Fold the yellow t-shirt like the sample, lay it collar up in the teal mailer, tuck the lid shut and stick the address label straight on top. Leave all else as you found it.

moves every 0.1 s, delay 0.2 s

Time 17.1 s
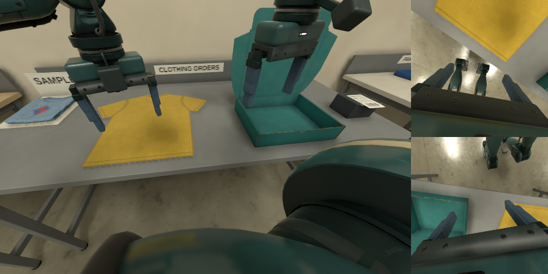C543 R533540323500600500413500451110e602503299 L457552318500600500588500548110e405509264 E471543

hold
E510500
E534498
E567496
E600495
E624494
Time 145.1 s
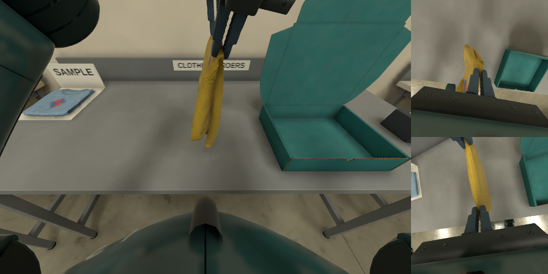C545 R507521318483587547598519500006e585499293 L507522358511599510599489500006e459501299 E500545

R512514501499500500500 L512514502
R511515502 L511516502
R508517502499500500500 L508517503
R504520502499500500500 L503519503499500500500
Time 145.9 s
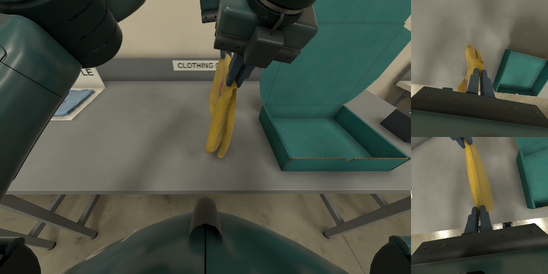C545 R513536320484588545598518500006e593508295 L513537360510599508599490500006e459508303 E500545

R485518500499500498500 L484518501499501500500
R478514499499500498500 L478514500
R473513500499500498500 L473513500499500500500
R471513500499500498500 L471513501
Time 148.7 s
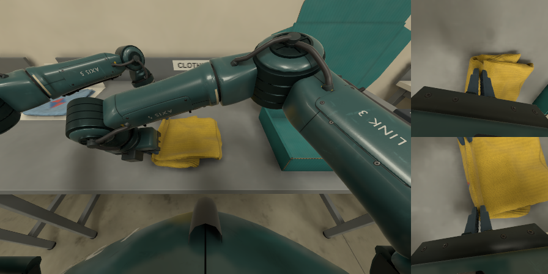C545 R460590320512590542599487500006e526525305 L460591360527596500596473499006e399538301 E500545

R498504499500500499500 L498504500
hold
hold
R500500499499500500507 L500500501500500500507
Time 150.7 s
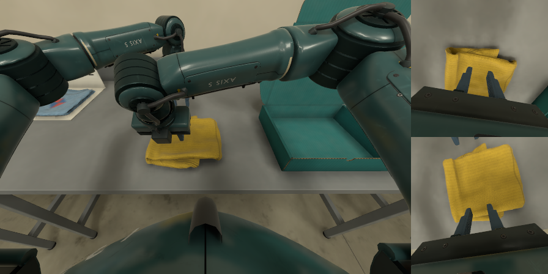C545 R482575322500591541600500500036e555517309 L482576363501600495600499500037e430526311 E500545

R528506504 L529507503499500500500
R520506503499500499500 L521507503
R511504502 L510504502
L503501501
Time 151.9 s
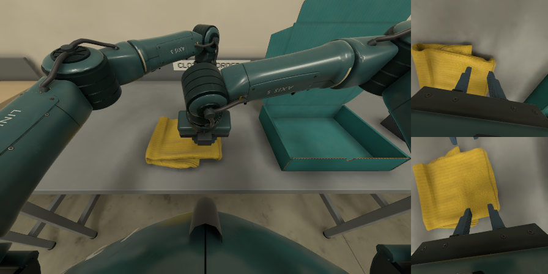C545 R500580323498592540600502500040e574521308 L499582363498600494600502500040e448530312 E500545

R512516498500500503500 L508516499502500503500
R509517498500500502500 L505517499502500503500
R505517498500500502500 L503518499
R502517499 L502518499
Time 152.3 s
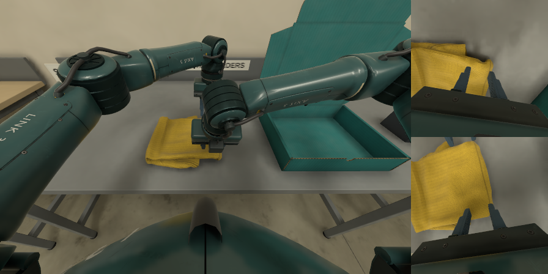C545 R505587322495592539600506500040e581526307 L502588362494600497600506500040e452532312 E500545

R501517499e500505501 L501517500
R501516499e498504501 L501516500
R501514500e499508502 L500513500
R500511500e499508502 L500510500
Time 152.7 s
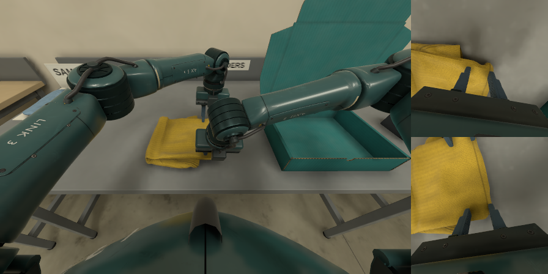C545 R506593322494592539600507500040e582529307 L503595362493600497600507500040e453536312 E500545

R500506500 L500506500
hold
hold
R500502500
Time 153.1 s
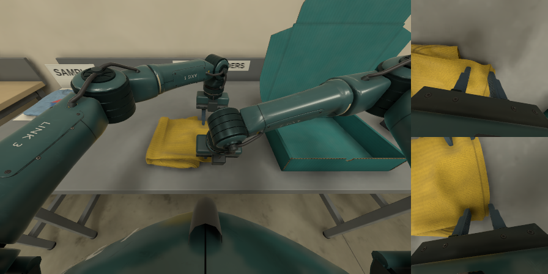C545 R506597322494592539600507500040e582531308 L503598362493600497600507500039e452537312 E500545

hold
R499502500 L499503500
R498503500500500500495 L498503500499500500496
R497503500 L497503500
R497502500499500500491 L496503500500500501493
R497502500499500501500 L496503500500500501500
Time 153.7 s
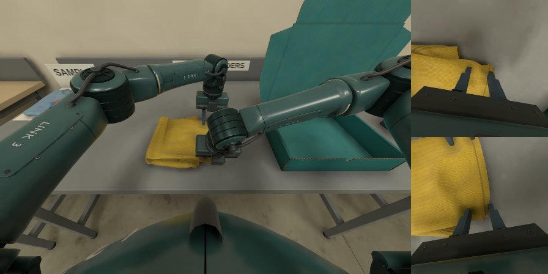C545 R505597322493591540600507500035e581531308 L503598362494600497600506500036e452537313 E500545

R498502500499500501496 L496502500500500501495
R497502500 L496502500
R497502501500500501495 L496502500500500500495
R497502500 L496502500
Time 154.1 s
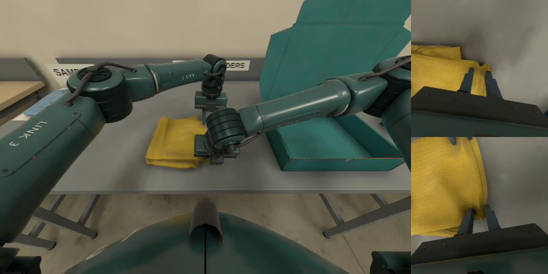C545 R504597322492592539600509499026e581532308 L502598362493600497600507500026e450537313 E500545

R498502500499500501495 L496502500499500501495
R497502500 L496502500
R497502500500500501494 L496502500500500500495
R497502500500500501500 L496502500500500500500
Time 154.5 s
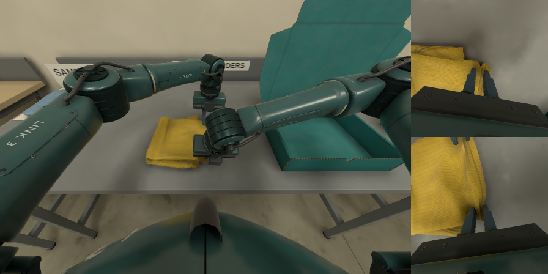C545 R503597322491592539599510499017e580532309 L500598362493600496600507500017e449537313 E500545

R498502500 L497502501
R499502500499500501500 L498502501
R499502500
hold
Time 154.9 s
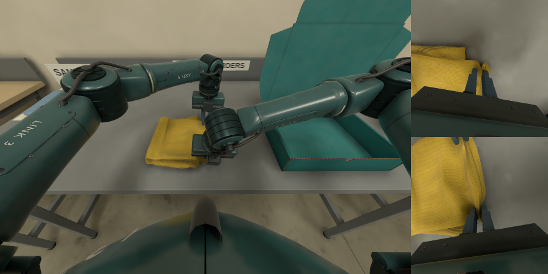C545 R502597322489591539599512499012e580533309 L499598362493600497600507500012e448537313 E500545

R499502500500500500497 L499502500500500500496
R500502500500500499497
R500502500
hold
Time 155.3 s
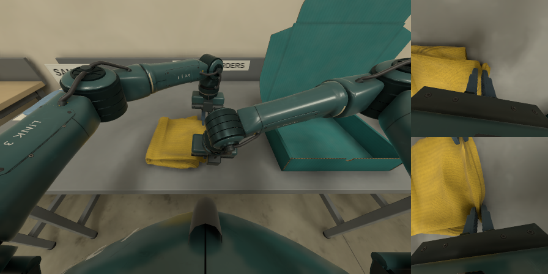C545 R502597322489591540599512499009e580533309 L499598362494600497600506500008e448537313 E500545

hold
R500502500499500500495
R500502500499500500495
hold
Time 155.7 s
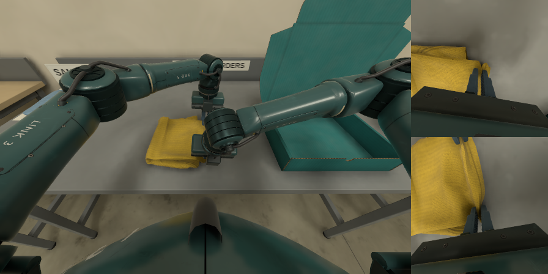C545 R502597322489591540599512499007e580533309 L499598362494600497600506500008e448537313 E500545

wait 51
R500496500 L499496500
R499489500500500498500 L498489500
R498482501 L496481500500500499500
R496477500500499498500 L495476500
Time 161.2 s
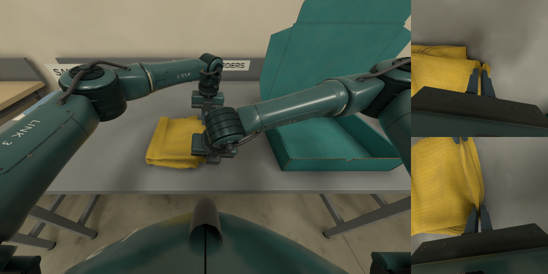C545 R502595322490591539599511499007e580531308 L499596362493600497600507500008e447536313 E500545

R494474500500500497500 L494473500500500498500
R492472500500500496500e485477499 L493471500500500498500
R489470500500500496500e484477499 L489470500500500497500
R487468500500500496500 L487468499500500497500
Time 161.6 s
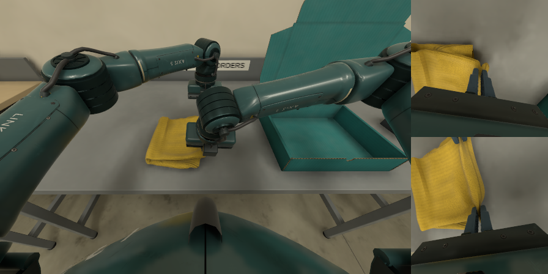C545 R499584322493592539600507500007e576524308 L496585362496600497600504500007e444530312 E500545

R484468500500500496500 L483468500500500496500
R480469500500500496500 L480468500500500496500
R478471500500500496500 L478471500499500496500
R477475500501500496500 L477474500500500496500
